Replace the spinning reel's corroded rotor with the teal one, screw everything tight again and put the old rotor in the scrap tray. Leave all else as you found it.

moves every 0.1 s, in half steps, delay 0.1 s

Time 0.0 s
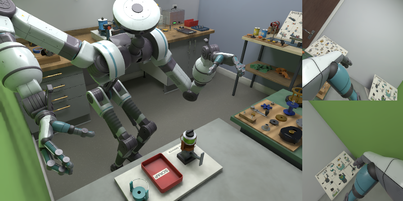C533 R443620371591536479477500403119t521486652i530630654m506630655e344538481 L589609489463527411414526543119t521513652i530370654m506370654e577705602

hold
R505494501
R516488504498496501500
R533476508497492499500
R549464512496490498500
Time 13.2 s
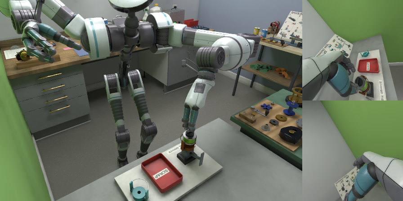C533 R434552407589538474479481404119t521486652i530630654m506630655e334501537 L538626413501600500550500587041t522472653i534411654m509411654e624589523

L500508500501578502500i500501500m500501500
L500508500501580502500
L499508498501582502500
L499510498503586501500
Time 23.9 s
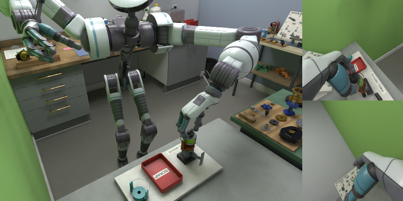C533 R434551407589538473479481404119t521486652i530630654m506630655e335500537 L538637413500600499590501544038t521472653i533413654m509412654e621581518

L502504499502590499500e456534428
L501502497502598499500
L498500497502604499500e431512411
L496500498502606499500
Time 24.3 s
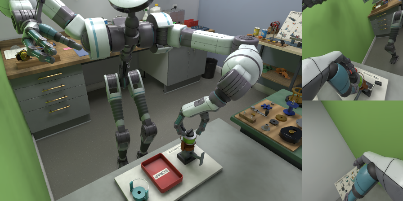C533 R434552407589538473479481404119t521486652i530630654m506630655e335500537 L539638413499600499597501475038t521472653i533413654m509412654e611587503

L496498498502606499500t500501500i500499500e418494407
L496502498502594496500t500498500i500502500m500503500
L496498498502572496500t500496500i500503500m500504500
L497498499502544496500m500504500e464488468
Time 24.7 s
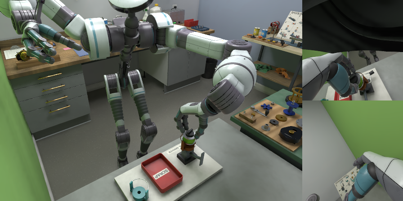C533 R434552407589538474479482404119t521486652i530630654m506630655e334501537 L538638413499600499561500421035t521470653i533414654m509415654e597587488

L501500502502520496500t500497500i500503500m500504500
L501500502t500497500i500503500m500504500
Li500503500m500504500
L499500498500500500500t500497500i500503500m500504500
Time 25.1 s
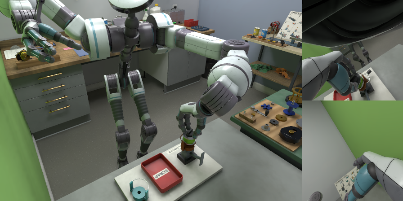C533 R434552407589538474479481404119t521486652i530630654m506630655e334502537 L538638413500600500554500416028t522467653i533418654m509419654e595586486

Lt500502500i500503500m500499500
Li500503500
Lt500499500i500499500m500501499
L499502498t500492499i500501500m500505499
Lt500489498i500503499m500506498
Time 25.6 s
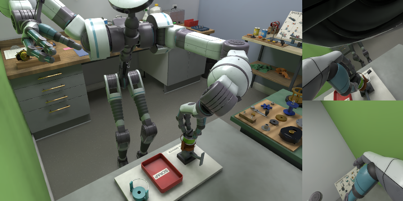C533 R434552407589538474479481404119t521486652i530630654m506630655e334502537 L538638413500600500554500416027t522467653i534419654m509419654e595586486

Lt500492498m500505499
Lt500492499i499504499
Lt501490498i499505499m500506498
L500500500500496500500
L502500499500488500500t501488497m500507498
L502502499500470500500i499506498
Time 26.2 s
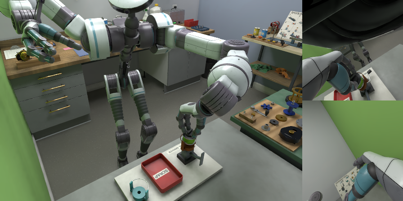C533 R434552407589538474479482404119t521486652i530630654m506630655e334502537 L538637412500600500557500418024t522465653i534420654m509420654e596586487

L501502502500446500500t501486496i499507498m499509497e537504534
L501502502500416500500t501485496i499508498
L503502501498396501500e578502581
L504502502499388503500
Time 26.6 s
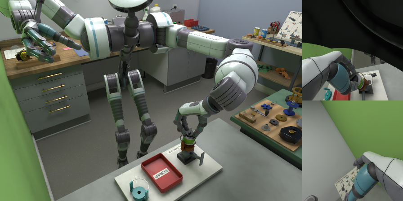C533 R434552407589538474479482404119t521486652i530630654m506630655e334501537 L538638413501600500592499462023t522464653i534420654m508421654e607586498

L502500503499390503500t501485496e577490599
L501502502498400504500
L501502502497410502500e551470579
Re499506503 L499502503497418502500
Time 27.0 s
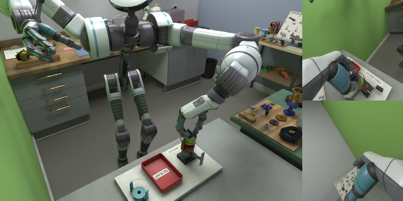C533 R434552407589538474479482404119t521486652i530630654m506630655e334500537 L538637413501600501594499535023t521464653i534421654m508421654e619582515

L499502503497426502500
L499502503498432501500e518462538
L498502501498434501500
L498502501498436501500e503456517
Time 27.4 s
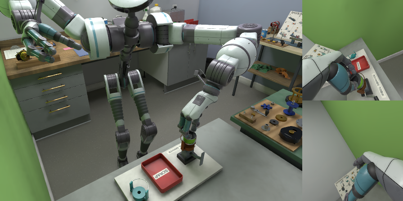C533 R434552407589538474479481404119t521486652i530630654m506630655e334501537 L538637413500600501563499577023t521464653i534421654m508421654e623573523

L499502503498436501500e503482510
Re502500499 L499502503497436499500e503526501
L498502501499434498500e499558487
Re500500500 L500504500499424498500e490566471
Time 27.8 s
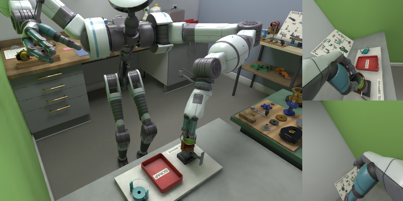C533 R434552407589538474479482404119t521486652i530630654m506630655e334501537 L537637414499600501521499598023t521464653i534421654m508421654e623577523

L499504498499416498500
L497502499501408497500
L496502500501400497500
L496504500500402496500t502490498i499505499m500506498e442492416
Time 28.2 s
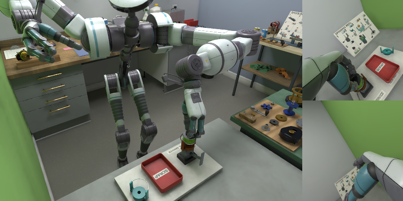C533 R434552407589538473479481404119t521486652i530630654m506630655e334501537 L537637413498600500455499589023t521464653i534421654m508421654e617582511

L497502499501418495500t500498500i500501500m500501500
L497502499502440496500t500501500i500499500m500499500
L497504499502464496500
L498502501501490497500t501500500i500499500m500499500
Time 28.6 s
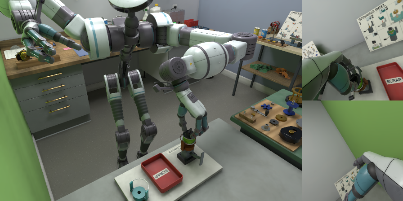C533 R434552407589538474479482404119t521486652i530630654m506630655e334501537 L537637413499600500420499560026t520466653i534420654m508419655e608581500

L498502501501522497500t501501500i500499500e510492513
L501502502501550497500t501504500i500496500m500497500
L501500502500578500500t500506500i500493500m500493500e547498562
L502502503501596502500i499493500m501492500
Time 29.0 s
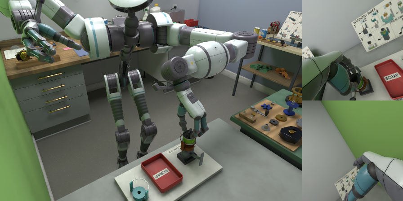C533 R434552407589538474479482404119t521486652i530630654m506630655e334501537 L537638413500600501444500583033t521469653i534416655m508416655e614580507

L504500502499602503500t500502500i499496500m501494499e557504585
L504500502498598504500i500499500m501499500e543474574
L503498501498586504500i500501500m500501500e528440558
Re503494501 L502498499498574504500m500502500e514430538
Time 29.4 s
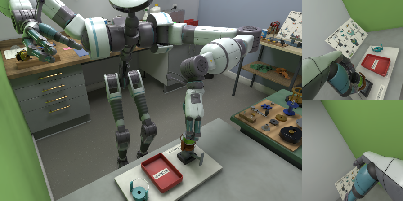C533 R434552407589538474479481404119t521486652i530630654m506630655e334501537 L537638414501600501511499599039t521471653i534412655m509411654e622574521

L501496497499568503500i500501500e505450523
L503498498500566504500m500501500
L504500500500566504500e505520504
L504500500499564503500e499520491
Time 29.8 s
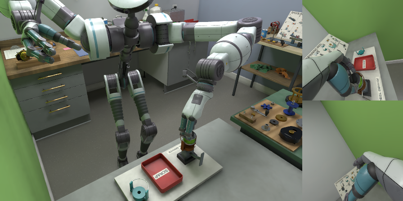C533 R434552407589538474479482404119t521486652i530630654m506630655e334501537 L538637413501600500557500582038t521471653i534413655m509413654e623570524

L502500499501566502500
L501502497501568502500e488542470
L501502497501570502500
L499500498501578502500e471542445
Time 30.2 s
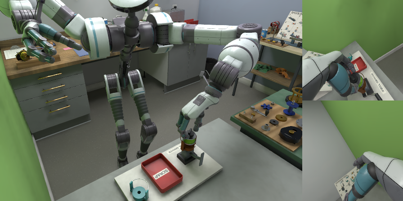C533 R434552407589538474479482404119t521486652i530630654m506630655e335501537 L538638413500600499589500545038t521471653i534413655m509413654e621578518

L499500498503588501500
L499500498503596501500e445528417
L498500497502602499500
L495500496502606499500e423504409
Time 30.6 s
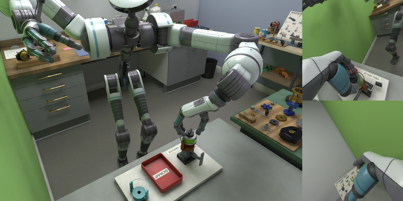C533 R434552407589538473479481404119t521486652i530630654m506630655e335501537 L538637413499600498597500477038t521471653i534413655m509413654e611584503

L496502498503606498500
L496498498503594498500t500497500i500503500m500503500e426492428
L497500499502574496500t500496500i500505500m500505500
L498498501501548497500t500496500i500505500
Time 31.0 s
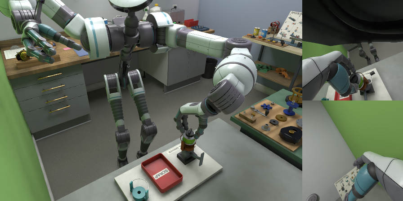C533 R434552407589538474479482404119t521486652i530630654m506630655e335500537 L538638412498600499562500421034t521469653i534415655m509415654e597584488

L498500501501522497500t500496500i500505500m500505500
Lt500496500i500505500m500505500
Lt500502500i500501500m500505500
L500500500502500499500t500497499i500502499m500501499
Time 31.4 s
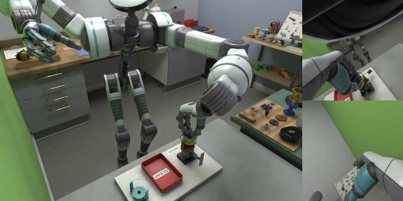C533 R434552407589538474479481404119t521486652i530630654m506630655e335500537 L538638412499600499554500416028t521468653i534419655m509420655e595584487

Lt501490497i499504498m500503498
Lt501487497i499505499
Lt501490498i499504499
Lt501490498i499505499m499504498
L501498502
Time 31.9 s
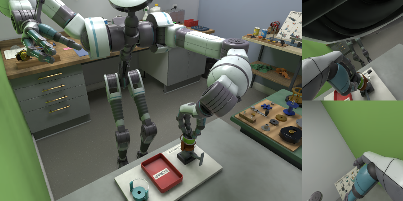C533 R434552407589538474479482404119t521486652i530630654m506630655e335500537 L538638412500600500554500416026t521466653i534419655m509419654e595584486

Lt501489498i499506498m500505498
L501500502
Li499507499m500505499
Lt501488498
Lt501488497
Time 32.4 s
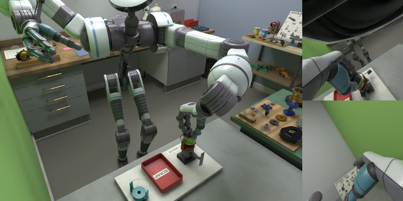C533 R434552407589538474479481404119t521486652i530630654m506630655e335500537 L538638413500600500554500416026t521466653i533420655m509420654e595584487

L500500500500496500500t502487497m500505498
L500500500500490500500i499507498
L503500501500472500500m500506498e520498518
L501500502500448500500t502487497
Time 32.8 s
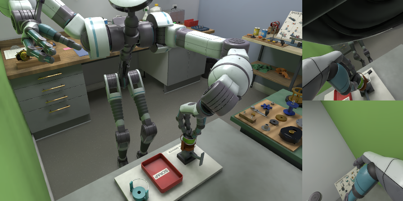C533 R434552407589538474479482404119t521486652i530630654m506630655e335500537 L538637413500600500562500421025t521466653i533420655m509420654e597584488

L502500503500420500500t502485496e558502553
L504500502500396500500i499508498m500507498
L504500502498388501500e582498593
L502500503498388504500e578482600
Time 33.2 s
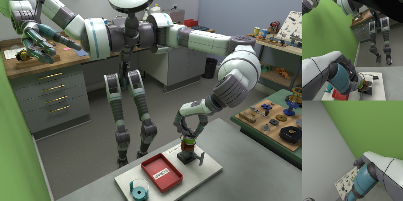C533 R434552407589538474479482404119t521486652i530630654m506630655e334502537 L538637413502600501598498479025t521465653i534420655m509420654e610583502

Re503492498 L502502503498398504500
L502500503498410504500
L499502503498418504500e538464566
L498502501497426502500
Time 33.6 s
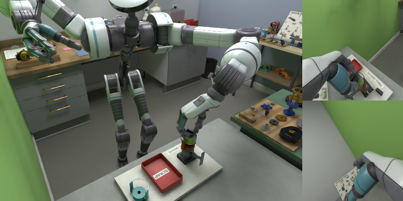C533 R434552407589538474479481404119t521486652i530630654m506630655e334501537 L538637413501600501588499547025t520465653i534420655m509420655e621576518

L498502504497432502500
L499502503498436501500
L499502503498438501500e502454518
L498502501497438499500e499466510
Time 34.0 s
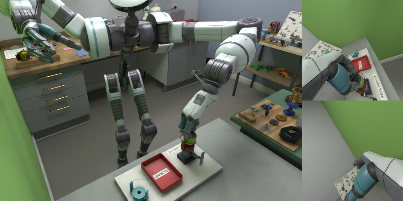C533 R434552407589538474479481404119t521486652i530630654m506630655e334501537 L538637413500600501556500583025t520465653i534420655m509420655e623567524

L497502502499438498500e503510501
Re500498500 L498502501499440498500e505544492
Re498502501 L500504500499430498500e499570479
L500504500499418498500t504486496i499508497m499507497e489582462
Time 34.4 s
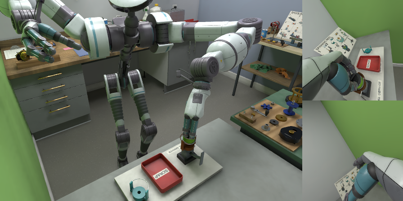C533 R434552407589538474479482404119t521486652i530630654m506630655e334501537 L538637414499600501512499599024t520465653i534420655m509420655e623574522

L497502499499408498500
L497502499501400497500
L495502499501398497500t502489497i499507498m500505498e440492413
L496502498500412496500t500496499i499503499m500502499
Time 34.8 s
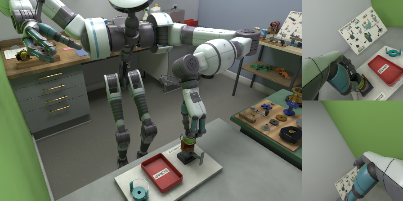C533 R434552407589538473479481404119t521486652i530630654m506630655e334501537 L537637414498600500444498583024t522465653i534420654m508421654e615580508

L497500499501432495500t499500500i500499500m500499500
L498502501502458496500t499500500
L498502501501482497500t500501500i500499500m500499500
L500500500501512497500i500499500e502494503
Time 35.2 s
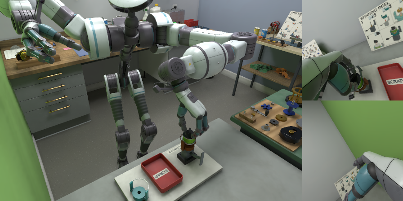C533 R434552407589538474479482404119t521486652i530630654m506630655e334501537 L537637413499600500419499559028t520466653i534418654m509418654e608580500

L500500500501540497500t501503500i500497500m500498500
L501500502500570500500t501505500i500494500m500494500e544494557
L501500502498592501500i499495500m501493500
L504498502498598501500t500502500i499497500e558510584
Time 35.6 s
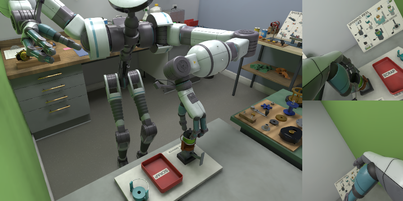C533 R434552407589538474479482404119t521486652i530630654m506630655e334501537 L537637413501600501455500589037t522471653i534413655m509413654e616579510

L504500502499596503500i499500500m500499500e546496575
Re503498501 L502498499498588504500i500501500m500501500
L502496499499578505500e523476545
Re500506500 L503502501500572504500e514460531
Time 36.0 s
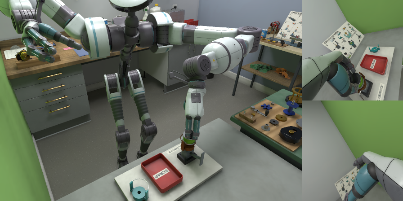C533 R434552407589538474479482404119t521486652i530630654m506630655e334501537 L537638414501600501519499598038t522471653i534413655m509413654e623577522

L503496498498568504500
L502500499500566504500e503506505
L503500498500566504500
L502498496499568503500
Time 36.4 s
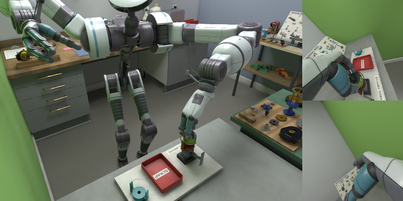C533 R434551407589538473479481404119t521486652i530630654m506630655e335500537 L538637414501600500564500577038t521471653i534413655m509413654e624576524

L502504499501570502500
L499500498501572502500
L499500498503578501500e472534449
L498500497503586501500
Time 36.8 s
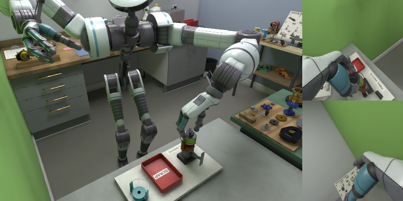C533 R434552407589538473479481404119t521486652i530630654m506630655e335500537 L538637414500600499594500533038t521471653i534413655m509413654e620584516

L500500496503594501500e447522420
L498500497503600501500
L498498497502604499500e427506411
L496500498502606499500e421494412
